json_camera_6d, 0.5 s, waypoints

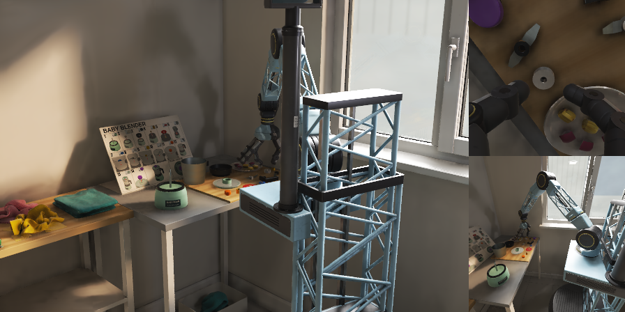R 152 20 2567, 1 96 27, -97 7 -23, 39, tips 0 -32 176, 30 125 157, 0 30 178, -30 125 157. Base. Camera 776, 0 -96 -27
{"arm": {"position": [0.152, 0.020, 2.567], "rotation": [0.236, 0.257, -0.937, -0.972, 0.068, -0.226], "gripper": 0.039, "thumb": [0.000, -0.032, 0.176], "index": [0.030, 0.125, 0.157], "middle": [0.000, 0.030, 0.178], "ring": [-0.030, 0.125, 0.157]}, "base": [0.000, 0.000, 0.000]}

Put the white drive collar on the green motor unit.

{"arm": {"position": [0.155, 0.055, 2.580], "rotation": [0.236, 0.257, -0.937, -0.972, 0.068, -0.226], "gripper": 0.039, "thumb": [0.000, -0.032, 0.176], "index": [0.030, 0.125, 0.157], "middle": [0.000, 0.030, 0.178], "ring": [-0.030, 0.125, 0.157]}, "base": [0.000, 0.000, 0.000]}
